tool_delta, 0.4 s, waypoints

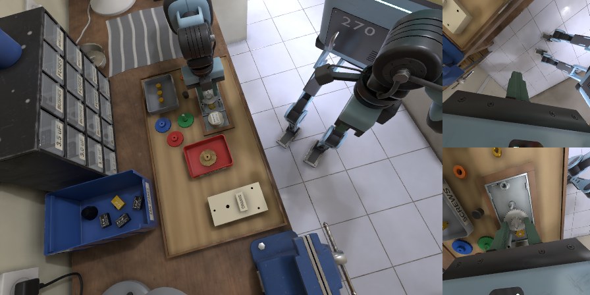R -98 600 409, 0 100 -1, 97 0 24, 33. L 218 447 206, 0 100 -1, 59 0 81, 0. Base. Camera 1532, -9 93 35, 100 9 0

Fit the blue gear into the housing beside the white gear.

R484449464500500500500 L500500500500500500501
